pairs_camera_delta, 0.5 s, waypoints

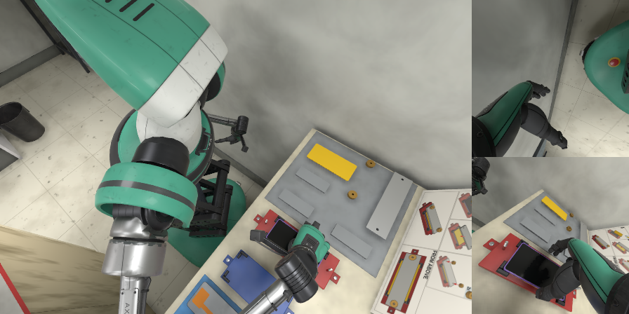R 172 238 625, 4 50 86, 64 -68 37, 83, tips 15 -2 124, 23 95 126, 6 95 125, -10 40 66, -21 39 60. L -58 -79 1175, -77 25 59, -60 3 -80, 96, tips 15 12 123, 21 -106 124, 4 -106 125, -13 -107 122, -28 -104 102. Base. Camera 1574, -4 -51 -86

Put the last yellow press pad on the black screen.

R: position x=+40 y=-76 z=+11 rotation rx=+0.0 ry=-0.1 rz=+0.0 grip=-1 thumb thumb_x=+0 thumb_y=+1 thumb_z=+0 index index_x=+0 index_y=+0 index_z=+0 middle middle_x=+0 middle_y=+0 middle_z=+0 ring ring_x=+0 ring_y=+0 ring_z=-1 little little_x=+0 little_y=+0 little_z=+0 | L: position x=+0 y=+0 z=+0 | base forward=+0 left=+0 turn_left=+0.0
